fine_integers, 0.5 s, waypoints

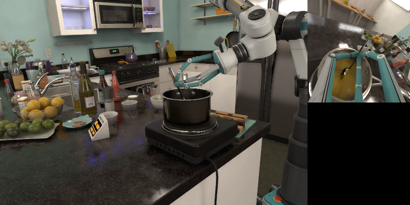R 715 -82 221, 76 -51 -41, -54 -84 5, 0, tips 0 -8 198, 3 2 198, -3 2 199. Base. Camera 1134 529 371, -45 -85 -28, -87 48 -5
71476,-8161,22075,22965,-6369,14613,0,0,-808,19772,337,163,19843,-348,196,19864,0,0,0

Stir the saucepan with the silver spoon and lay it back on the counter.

73133,-9792,22733,21662,-5926,15798,4134,0,1518,18777,-2841,-1645,18001,2805,-1599,18021,6,-11,1
